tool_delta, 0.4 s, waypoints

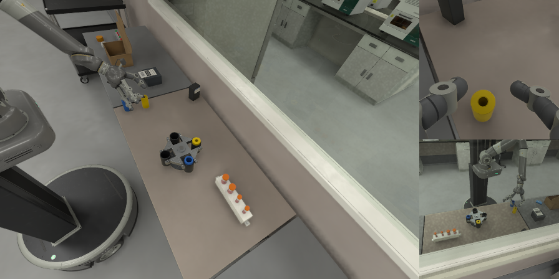R -289 666 805, 80 60 1, 2 -1 -100, 51, tips 0 -38 176, 30 125 157, 0 36 178, -30 125 157. Camera 788, 9 79 60, 99 -11 0

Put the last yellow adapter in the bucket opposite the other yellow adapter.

R481494510502500498500t500500500i500500500m500500500r500500500
